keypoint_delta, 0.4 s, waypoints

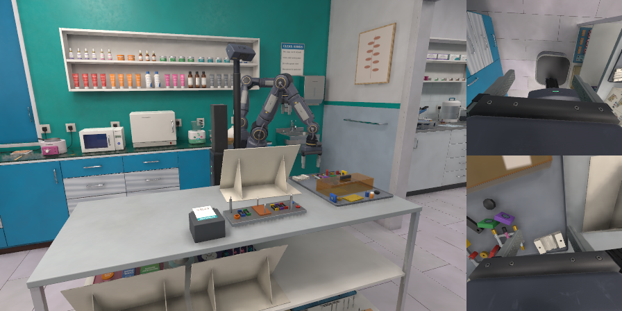R 452 420 1469, 0 100 0, -98 0 -22, 85. L 417 152 2080, 0 100 0, 26 0 -97, 110. Base. Camera 537, 0 23 97, 100 1 0

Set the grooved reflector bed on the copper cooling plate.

R470535582511499535492501466 L500500501500500499500500499 B500500500
